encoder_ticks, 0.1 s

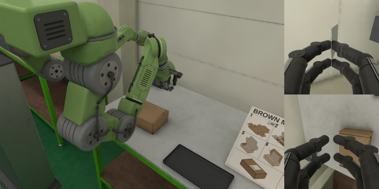R joints -2 -23 68 95 51 -137 -125, 520 -184 1125, 53 0 -85, -84 3 -53, 6, tips 18 -11 146, 18 11 146, -18 11 146, -18 -11 147. L joints -2 30 37 42 17 -51 10, 865 161 1169, 91 -7 -40, -40 2 -92, 0, tips 18 4 147, 18 -7 147, -18 -6 146, -18 5 145. Torso joints 791. Base. Camera -230 -596 1614, 67 51 -54, 61 -79 0
2021,1785,2822,3129,2624,489,629,6,18,-11,146,18,11,146,-18,11,146,-18,-11,147,2026,2392,2475,2529,2238,1469,2167,0,18,4,147,18,-7,147,-18,-6,146,-18,5,145,791,0,0,2048

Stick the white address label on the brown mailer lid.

2016,1789,2809,3119,2616,496,627,6,18,-12,146,18,11,147,-18,11,147,-18,-12,147,2020,2358,2493,2552,2232,1461,2178,0,18,-7,141,18,10,138,-18,10,138,-18,-8,139,791,0,0,2048
